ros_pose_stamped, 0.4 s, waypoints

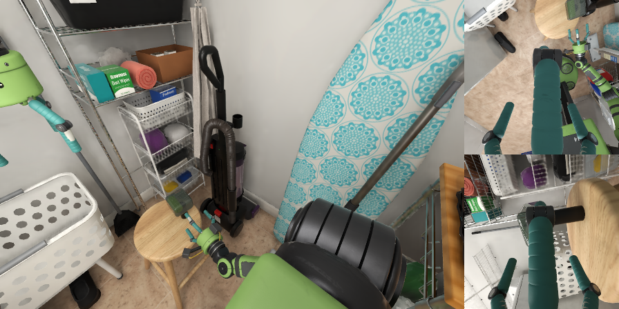R 487 -280 545, 99 -16 0, -6 -37 -93, 102. L 517 -60 1023, 0 0 -100, 0 -100 0, 102. Camera 104 -66 1224, 49 -59 -64, -77 -64 0
right_pose: {position: {x: 0.4873, y: -0.2803, z: 0.5445}, orientation: {x: -0.551, y: 0.442, z: -0.617, w: 0.346}}
right_gripper: {position: 0.1019}
left_pose: {position: {x: 0.5169, y: -0.0599, z: 1.0229}, orientation: {x: 1.000, y: 0.000, z: 0.000, w: 0.000}}
left_gripper: {position: 0.1020}

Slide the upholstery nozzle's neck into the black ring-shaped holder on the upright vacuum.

right_pose: {position: {x: 0.5412, y: -0.2882, z: 0.5576}, orientation: {x: -0.534, y: 0.462, z: -0.630, w: 0.323}}
right_gripper: {position: 0.1020}
left_pose: {position: {x: 0.5169, y: -0.0599, z: 1.0227}, orientation: {x: 1.000, y: 0.000, z: 0.000, w: 0.000}}
